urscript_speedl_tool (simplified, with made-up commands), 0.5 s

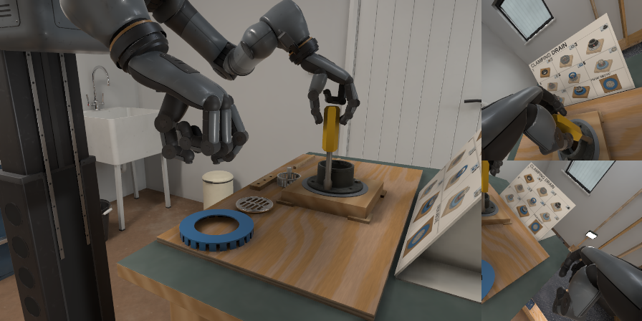R -48 114 390, 0 100 0, 96 -1 -27, 9, tips 17 29 107, 25 64 109, 6 44 75, -13 40 67. L 193 103 706, 1 100 -1, -99 1 12, 33, tips 17 -22 124, 26 -72 125, 6 -71 125, -13 -40 67. Base. Camera 319, 0 27 96, 100 0 0

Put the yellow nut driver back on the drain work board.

right: speedl(in_tool([0.000, 0.000, 0.000, 0.00, 0.00, 0.00]), a=5)
right: rq_move(231)
right: set_thumb([0.000, 0.000, 0.000])
right: set_index([0.000, 0.000, 0.000])
right: set_middle([0.000, 0.000, 0.000])
right: set_ring([0.000, 0.000, 0.000])
left: speedl(in_tool([0.000, 0.000, 0.000, 0.00, 0.00, 0.00]), a=5)
left: rq_move(188)
left: set_thumb([-0.001, -0.009, 0.000])
left: set_index([0.000, 0.009, -0.001])
left: set_middle([0.000, 0.010, 0.000])
left: set_ring([0.000, 0.000, 0.000])
set_base([0.000, 0.000, 0.000])
